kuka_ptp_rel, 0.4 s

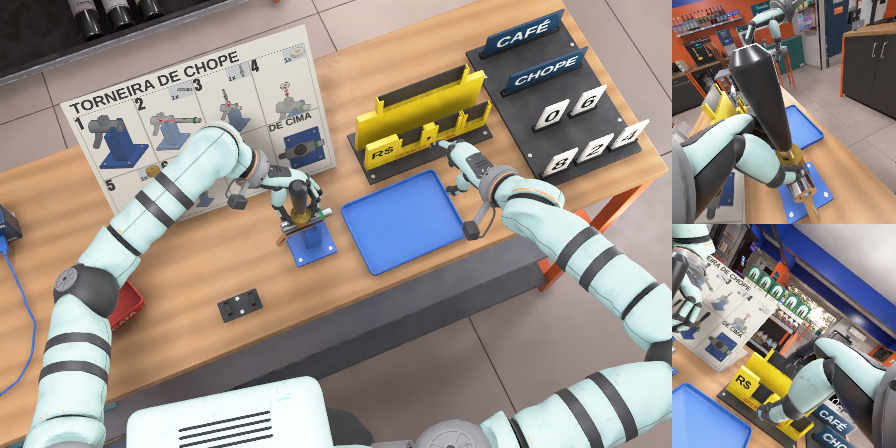R joints 65 91 -70 111 89 -18 29, 526 -287 1079, 26 32 -91, 87 32 37, 40, tips 12 3 104, 13 76 105, 5 36 62. L joints 68 21 -48 65 122 -86 9, 490 -51 996, -45 -16 -88, -35 94 1, 28, tips 15 -20 105, 18 -60 105, 3 -61 105. Torso joints 304. Base. Camera 18 -85 2197, 35 -2 -94, -5 -100 0

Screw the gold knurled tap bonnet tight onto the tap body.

R: PTP_REL {A1 0.08, A2 0.03, A3 0.06, A4 0.24, A5 -0.68, A6 -0.18, A7 0.80}
L: PTP_REL {A1 6.78, A2 -8.05, A3 0.89, A4 -19.47, A5 10.98, A6 -16.56, A7 -13.65}
L: GRIP(30.1)
L: SET_thumb({thumb_x 1.4, thumb_y 15.3, thumb_z 3.2})
L: SET_index({index_x 1.0, index_y -10.7, index_z 2.1})
L: SET_middle({middle_x 0.3, middle_y -4.6, middle_z 1.9})
